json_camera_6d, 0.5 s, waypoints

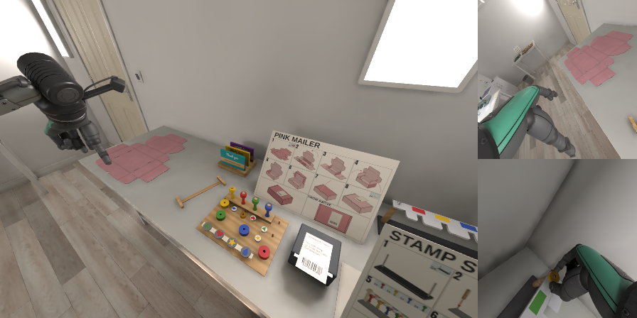R 777 224 430, 2 81 59, 94 19 -29, 9, tips 13 28 124, 15 60 125, 6 44 63, -10 41 57, -22 41 52. L -385 -14 442, 1 81 59, 84 32 -45, 96, tips 15 12 123, 24 -106 124, 6 -107 125, -10 -40 66, -21 -39 59. Base. Head 9 31. Camera 569, -1 -81 -58
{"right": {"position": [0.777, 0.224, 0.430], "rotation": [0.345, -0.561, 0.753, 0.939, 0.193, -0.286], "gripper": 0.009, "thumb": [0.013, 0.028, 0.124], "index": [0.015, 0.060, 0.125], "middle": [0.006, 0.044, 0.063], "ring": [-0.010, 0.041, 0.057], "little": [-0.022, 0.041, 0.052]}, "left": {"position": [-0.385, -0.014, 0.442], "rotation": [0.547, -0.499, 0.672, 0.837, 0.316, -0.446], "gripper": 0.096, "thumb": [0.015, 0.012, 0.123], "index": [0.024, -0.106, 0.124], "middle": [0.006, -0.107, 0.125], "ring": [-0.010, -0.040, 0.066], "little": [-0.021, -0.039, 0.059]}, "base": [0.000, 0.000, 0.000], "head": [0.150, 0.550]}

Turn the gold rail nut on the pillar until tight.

{"right": {"position": [0.777, 0.225, 0.431], "rotation": [0.471, -0.525, 0.709, 0.882, 0.270, -0.386], "gripper": 0.000, "thumb": [0.018, 0.044, 0.120], "index": [0.017, 0.046, 0.120], "middle": [0.006, 0.045, 0.063], "ring": [-0.011, 0.042, 0.056], "little": [-0.021, 0.042, 0.051]}, "left": {"position": [-0.385, -0.015, 0.442], "rotation": [0.547, -0.499, 0.672, 0.837, 0.316, -0.446], "gripper": 0.096, "thumb": [0.016, 0.012, 0.123], "index": [0.024, -0.106, 0.124], "middle": [0.005, -0.106, 0.125], "ring": [-0.010, -0.040, 0.066], "little": [-0.021, -0.039, 0.059]}, "base": [0.000, 0.000, 0.000], "head": [0.148, 0.550]}
